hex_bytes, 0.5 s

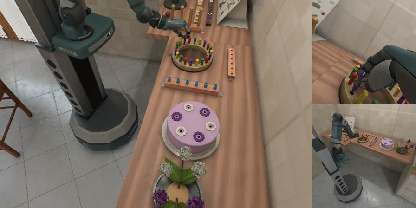R 148 586 878, 51 85 14, 85 -46 -26, 7, tips 15 36 125, 21 59 125, 4 57 125. Base. Camera 1537, 0 80 60, 100 0 0

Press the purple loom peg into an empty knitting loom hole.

7F67E4833800800800FFF7FE7F18038008008007FD816806800800800
